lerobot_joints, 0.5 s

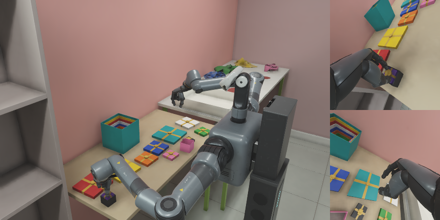R joints 66 104 -53 134 75 -72 70, 523 -298 992, 0 0 -100, 97 -26 0, 15, tips 17 24 123, 25 68 124, 6 44 74, -13 40 66. L joints -8 80 6 117 93 -58 -20, 495 377 814, -1 -1 -100, -77 64 0, 9, tips 17 -28 124, 25 -63 126, 6 -44 69, -13 -41 61. Torso joints 519. Base. Camera -288 1114 1698, 49 -77 -42, -84 -54 1
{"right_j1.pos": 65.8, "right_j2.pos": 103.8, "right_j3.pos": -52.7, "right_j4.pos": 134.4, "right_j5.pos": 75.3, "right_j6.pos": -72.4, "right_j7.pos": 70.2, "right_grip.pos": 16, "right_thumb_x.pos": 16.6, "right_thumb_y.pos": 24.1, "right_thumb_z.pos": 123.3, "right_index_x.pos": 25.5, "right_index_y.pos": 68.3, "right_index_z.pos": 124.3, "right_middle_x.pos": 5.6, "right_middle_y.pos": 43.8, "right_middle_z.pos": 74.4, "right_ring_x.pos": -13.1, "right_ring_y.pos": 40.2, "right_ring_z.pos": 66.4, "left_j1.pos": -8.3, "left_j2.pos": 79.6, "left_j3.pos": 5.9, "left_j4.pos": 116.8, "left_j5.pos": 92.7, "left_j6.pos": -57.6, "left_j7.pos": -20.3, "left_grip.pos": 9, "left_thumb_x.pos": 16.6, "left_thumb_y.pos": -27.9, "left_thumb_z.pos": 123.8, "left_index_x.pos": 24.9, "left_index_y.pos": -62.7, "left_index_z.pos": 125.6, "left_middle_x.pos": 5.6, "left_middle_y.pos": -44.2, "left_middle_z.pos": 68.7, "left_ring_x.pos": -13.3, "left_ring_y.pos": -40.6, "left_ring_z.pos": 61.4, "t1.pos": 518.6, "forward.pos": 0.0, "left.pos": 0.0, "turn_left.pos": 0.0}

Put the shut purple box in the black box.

{"right_j1.pos": 65.8, "right_j2.pos": 103.8, "right_j3.pos": -52.7, "right_j4.pos": 134.4, "right_j5.pos": 75.3, "right_j6.pos": -72.4, "right_j7.pos": 70.2, "right_grip.pos": 16, "right_thumb_x.pos": 16.7, "right_thumb_y.pos": 23.8, "right_thumb_z.pos": 123.3, "right_index_x.pos": 25.3, "right_index_y.pos": 68.1, "right_index_z.pos": 124.4, "right_middle_x.pos": 5.6, "right_middle_y.pos": 43.8, "right_middle_z.pos": 74.1, "right_ring_x.pos": -13.2, "right_ring_y.pos": 40.2, "right_ring_z.pos": 66.5, "left_j1.pos": -7.9, "left_j2.pos": 78.9, "left_j3.pos": 3.9, "left_j4.pos": 116.5, "left_j5.pos": 91.2, "left_j6.pos": -56.6, "left_j7.pos": -20.6, "left_grip.pos": 0, "left_thumb_x.pos": 17.8, "left_thumb_y.pos": -32.9, "left_thumb_z.pos": 122.7, "left_index_x.pos": 25.0, "left_index_y.pos": -58.5, "left_index_z.pos": 123.7, "left_middle_x.pos": 5.6, "left_middle_y.pos": -44.2, "left_middle_z.pos": 69.5, "left_ring_x.pos": -13.2, "left_ring_y.pos": -40.7, "left_ring_z.pos": 61.3, "t1.pos": 518.6, "forward.pos": 0.0, "left.pos": 0.0, "turn_left.pos": 0.0}
